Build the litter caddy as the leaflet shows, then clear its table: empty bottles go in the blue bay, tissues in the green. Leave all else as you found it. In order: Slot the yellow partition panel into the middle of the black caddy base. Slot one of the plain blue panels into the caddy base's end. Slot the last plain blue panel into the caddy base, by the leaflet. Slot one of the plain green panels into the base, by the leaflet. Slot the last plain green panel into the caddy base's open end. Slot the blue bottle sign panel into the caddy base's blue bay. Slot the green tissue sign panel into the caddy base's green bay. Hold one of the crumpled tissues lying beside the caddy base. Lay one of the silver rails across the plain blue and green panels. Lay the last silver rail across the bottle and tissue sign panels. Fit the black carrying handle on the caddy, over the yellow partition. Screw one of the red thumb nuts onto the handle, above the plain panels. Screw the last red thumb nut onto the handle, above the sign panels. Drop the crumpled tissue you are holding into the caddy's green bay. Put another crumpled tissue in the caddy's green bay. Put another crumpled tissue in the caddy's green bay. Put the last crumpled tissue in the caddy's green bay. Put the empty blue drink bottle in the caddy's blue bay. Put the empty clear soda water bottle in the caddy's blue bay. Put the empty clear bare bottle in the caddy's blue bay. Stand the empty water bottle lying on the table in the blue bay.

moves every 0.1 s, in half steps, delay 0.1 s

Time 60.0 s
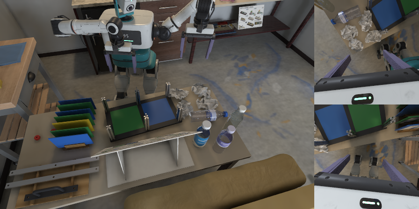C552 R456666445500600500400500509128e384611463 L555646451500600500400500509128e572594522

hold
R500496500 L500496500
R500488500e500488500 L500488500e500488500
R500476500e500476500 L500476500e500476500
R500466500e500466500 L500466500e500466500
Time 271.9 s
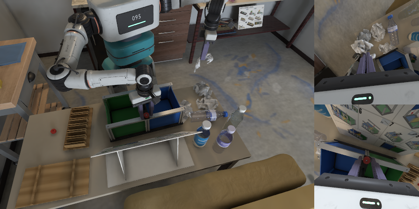C552 R491676373500600500414500449038e416610371 L566646448499600500490500400002e591591518

R499498498501406502500
R500500500500418500500
R500500500500438500500
R500500500500458500500
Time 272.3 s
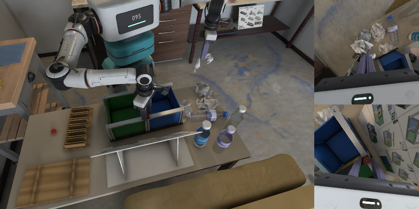C552 R491676373500600499465499406038e416608371 L566646448499600500490500400002e591591518

R500500500500478500500
hold
hold
R500500500500502500462
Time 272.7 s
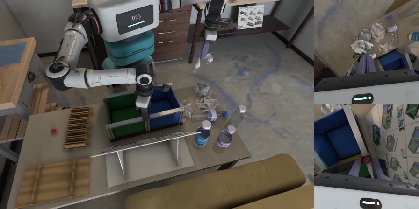C552 R491676373500600499479499402038e416608371 L566646448499600500490500400002e591591518

hold
hold
hold
hold
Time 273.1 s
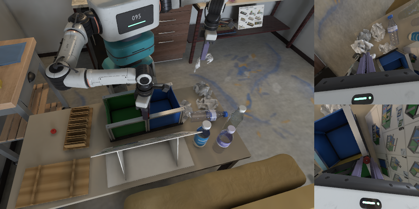C552 R491676373500600499478499402025e416608371 L566646448499600500490500400002e591591518

hold
R501500502500502500500
R501500502500514500500
R501500502500532500500
R501500502500554500500
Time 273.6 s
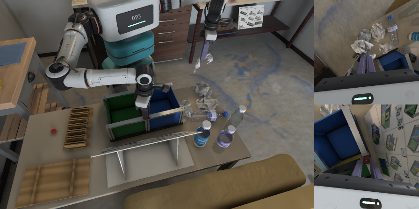C552 R491676373500600499473499404025e416608371 L566646448499600500490500400002e591591518

R501500502500572500500
R501500502500588500500
R501500502500600500500
R501500502499606498500
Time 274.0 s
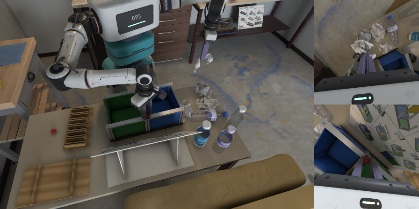C552 R491676373499600500429499430025e417609371 L566646448499600500490500400002e591591518

R501500502499606498500
R501500502499606498500
R501500502499606498500e500500500
R501500502499606498500
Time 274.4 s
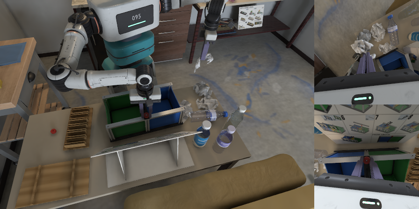C552 R491676373499600500400499502025e417610371 L566646448499600500490500400002e591591518

R501500502499606498500
R501500502497606499500
R501500502497606499500
R501500502497606499500
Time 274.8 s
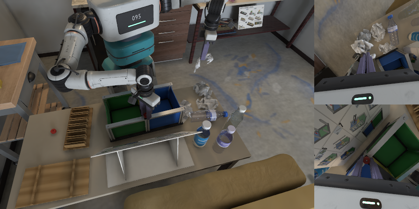C552 R491676373499600500432499573025e417611371 L566646448499600500490500400002e591591518

R501500502497606499500
R501500502497606499500
R501500502497606499500
R501500502497606499500
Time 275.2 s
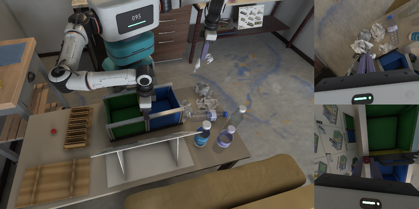C552 R491676373499600500505500600025e417613371 L566646448499600500490500400002e591591518

R501500502498606501500e500500500
R501500502498606501500
R501500502498606501500
R501498502498606501500
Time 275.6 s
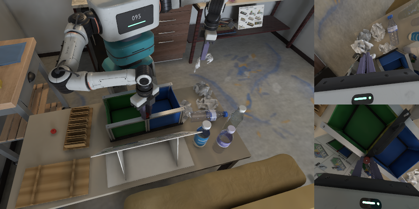C552 R491676373500600500575500566025e416614371 L566646448499600500490500400002e591591518

R501498502498606501500
R501498502498606501500
R501498502498606501500
R501498502498606501500
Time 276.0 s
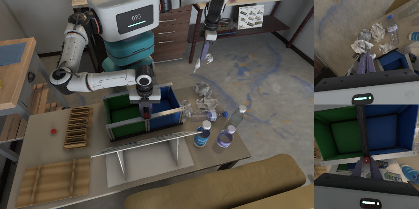C552 R491676373500600500600500491025e417615372 L566646448499600500490500400002e591591518

R501498502498604501500
R501498502498596501500
R501498502500582500500
R501498502499562498500
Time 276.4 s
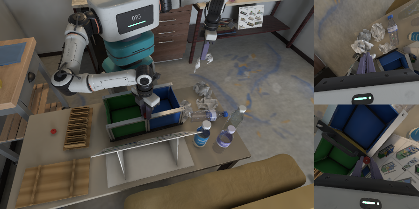C552 R491676373499600500565500424025e417617372 L566646448499600500490500400002e591591518

R501498502499544498500
R501498502500524500500
hold
hold
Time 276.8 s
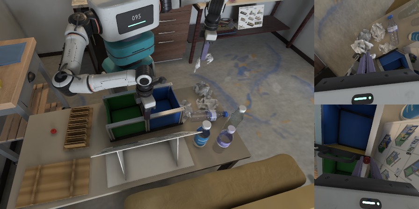C552 R491676373500600500536500407025e417619372 L566646448499600500490500400002e591591518

R501498502498500501513
hold
hold
hold
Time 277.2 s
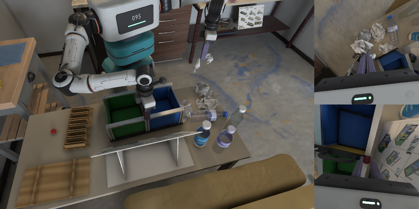C552 R491676373499600500535500406025e417619372 L566646448499600500490500400002e591591518

hold
hold
R499500498500496500500
R499502498500484500500
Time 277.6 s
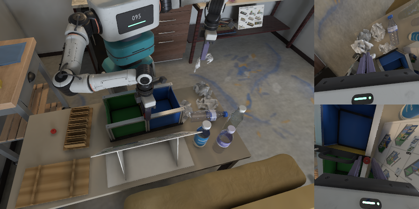C552 R491676373499600500536500407038e417618372 L566646448499600500490500400002e591591518

R499502498500468500500
R500500500500448500500
R500500500502428499500
R500500500502412499500
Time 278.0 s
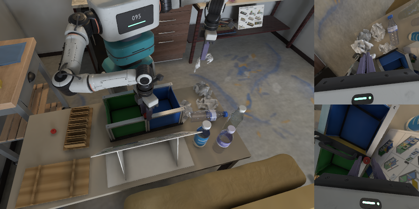C552 R491676373500600500563500422038e417618372 L566646448499600500490500400002e591591518

R500500500500400500500e498482496
R500500500500396500500
R500500500500396500500
R500500500500394500500
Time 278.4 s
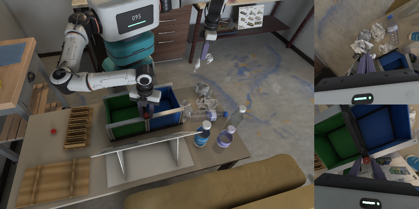C552 R491676373500600500597500476038e417615372 L566646448499600500490500400002e591591518

R500500500501394502500
R500500500501394502500
R500500500502394499500
R500500500502396499500
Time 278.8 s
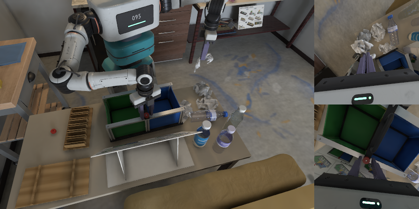C552 R491676373499600500578501562038e417614371 L566646448499600500490500400002e591591518

R500500500500396500500
R500500500500394500500
R500500500500394500500
R500500500501394502500
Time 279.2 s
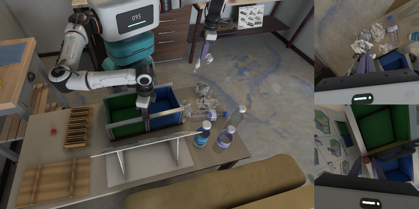C552 R491676373500600499510501599038e416613371 L566646448499600500490500400002e591591518

R500500500501394502500
R500500500503396501500
R500500500502396499500
R500500500500394500500
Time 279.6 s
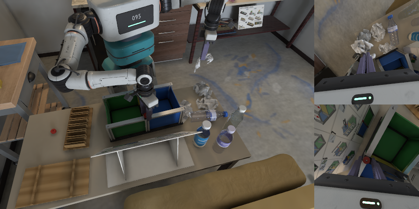C552 R491676373499600500436500577038e417612371 L566646448499600500490500400002e591591518

R500500500500394500500
R500500500501394502500
R500500500501394502500
R500500500503396501500
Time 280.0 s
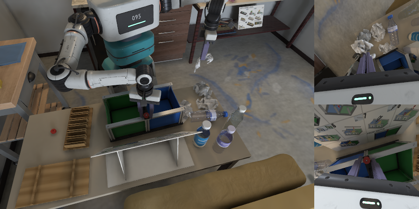C552 R491676373499600499400499506038e416611371 L566646448499600500490500400002e591591518

R500500500502396499500
R500500500500394500500
R500500500500396500500
R500500500501406502500e504486498
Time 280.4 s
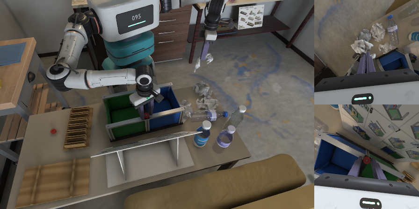C552 R491676373500600500426500433038e416610371 L566646448499600500490500400002e591591518

R499500498501420502500
R500498500500438500500
R500500500500458500500
R500500500500478500500
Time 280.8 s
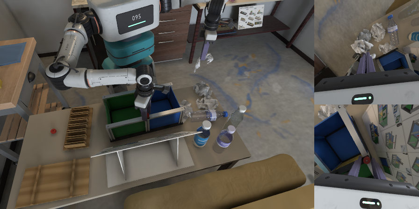C552 R491676373499600500472500404038e416608371 L566646448499600500490500400002e591591518

hold
hold
R500500500500500500462
hold
hold
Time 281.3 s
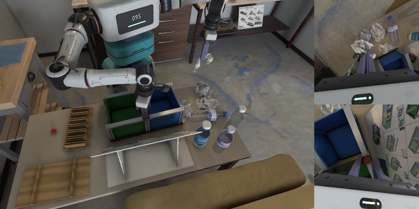C552 R491676373499600500478500402038e417608371 L566646448499600500490500400002e591591518

hold
R501500502500504500500
R501500502500516500500
R501500502500532500500
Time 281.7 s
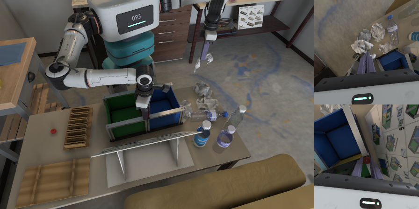C552 R491676373499600499477499403026e417608371 L566646448499600500490500400002e591591518

R501500502500554500500
R501500502499572498500
R501500502499588498500
R501500502500600500500
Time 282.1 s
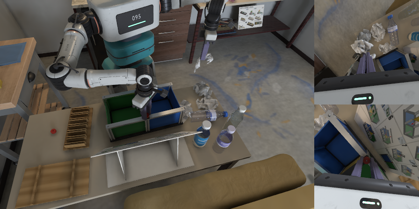C552 R491676373500600500442500418026e416608371 L566646448499600500490500400002e591591518

R501500502500604500500
R501500502500606500500
R500500500498606501500
R500500500498606501500
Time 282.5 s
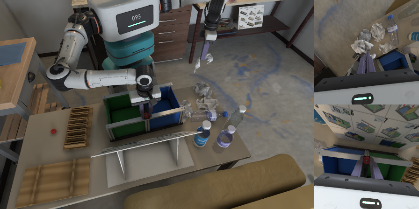C552 R491676373500600500404500472026e416610371 L566646448499600500490500400002e591591518

R500500500498606501500
R501500502500606500500
R501500502500604500500
R501500502497604499500
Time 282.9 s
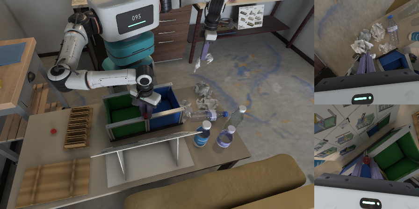C552 R491676373499600500419500559026e417611371 L566646448499600500490500400002e591591518

R501500502497606499500e500498500
R501498502499606498500
R501498502499606498500
R501498502499606498500
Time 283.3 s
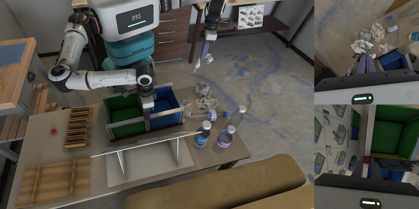C552 R491676373499600500486500599026e417612371 L566646448499600500490500400002e591590518

R501498502497606499500
R501498502498606501500
R501498502498604501500
R501498502497604499500
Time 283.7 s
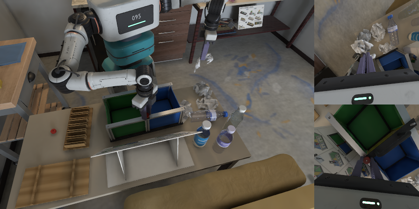C552 R491676373499600500562500579026e417613371 L566646448499600500490500400002e591591518

R501498502497606499500
R501498502500606500500
R501498502500606500500
R501498502498606501500
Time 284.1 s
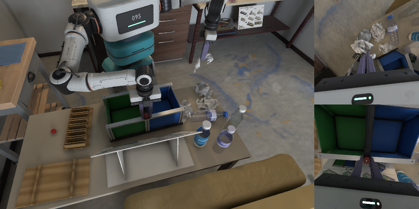C552 R491676373500600500599500510026e417615372 L566646448499600500490500400002e591591518

R501498502498604501500
R501498502500602500500e500502500
R501498502500594500500
R501498502499582498500
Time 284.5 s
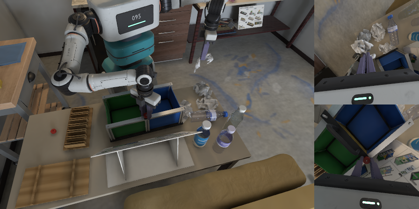C552 R491676373499600500577500437026e417617372 L566646448499600500490500400002e591591518

R501498502499562498500
R501498502500542500500
R501498502500522500500
hold
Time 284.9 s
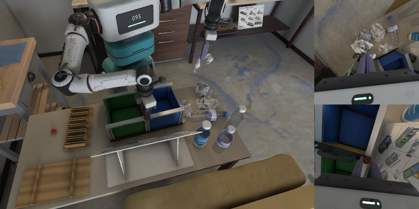C552 R491676373499600500539500408026e417618372 L566646448499600500490500400002e591591518

hold
R501498502500500500512
hold
hold
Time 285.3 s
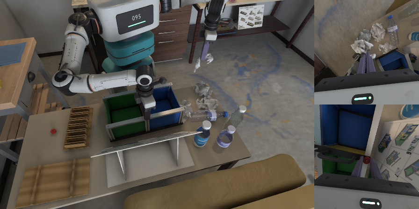C552 R491676373499600500535500406026e417618372 L566646448499600500490500400002e591591518

hold
hold
hold
R499500498500496500500
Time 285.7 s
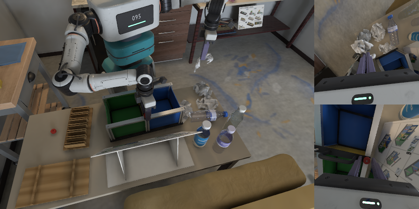C552 R491676373499600500535500406038e417618372 L566646448499600500490500400002e591591518

R499500498500484500500
R499502498500468500500
R500502500500448500500
R500500500502428499500
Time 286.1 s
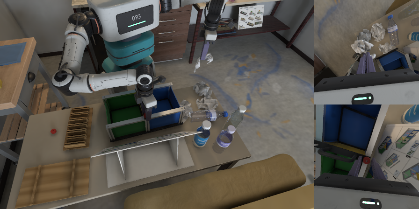C552 R491676373499600500547500412038e417618372 L566646448499600500490500400002e591591518

R500500500502410499500
R500500500500400500500
R500500500500396500500
R500500500500394500500
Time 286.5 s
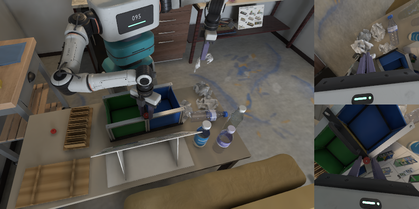C552 R491676373500600500591500458038e417616372 L566646448499600500490500400002e591591518

R500500500500394500500
R500500500501394502500
R500500500501394502500
R500500500502394499500
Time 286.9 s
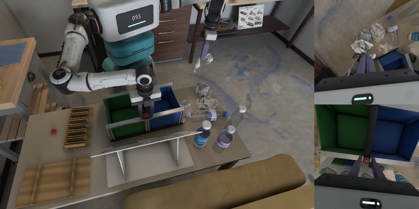C552 R491676373499600499593501536038e417615372 L566646448499600500490500400002e591591518

R500500500502394499500
R500500500500394500500
R500500500500394500500
R500498500501394502500e499486498
